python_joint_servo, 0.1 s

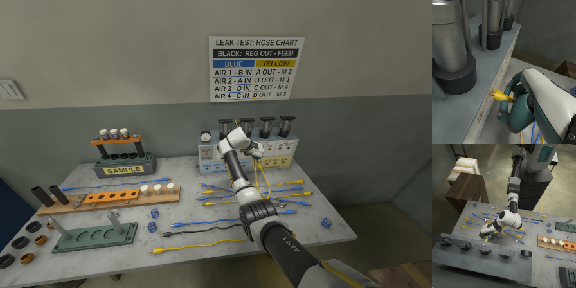R joints 47 11 59 -32 -89 102, 616 -455 986, 40 -11 -91, -26 -97 0, 1, tips 17 37 105, 18 62 107, 7 45 63, -10 43 56, -22 42 51. Torso joints 378. Base. Head -22 33. Camera 83 -38 1498, 76 -31 -56, -38 -93 0
arm.servo_j([0.827, 0.196, 1.034, -0.564, -1.550, 1.779])
arm.gripper.move(0.001)
arm.move_thumb(0.017, 0.037, 0.105)
arm.move_index(0.018, 0.062, 0.107)
arm.move_middle(0.007, 0.045, 0.063)
arm.move_ring(-0.010, 0.043, 0.056)
arm.move_little(-0.022, 0.042, 0.051)
torso.move(0.378)
base.move(0.000, 0.000, 0.000)
head.move(-0.385, 0.578)

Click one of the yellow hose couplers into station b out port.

arm.servo_j([0.875, 0.187, 0.953, -0.575, -1.510, 1.795])
arm.gripper.move(0.000)
arm.move_thumb(0.019, 0.056, 0.092)
arm.move_index(0.023, 0.040, 0.092)
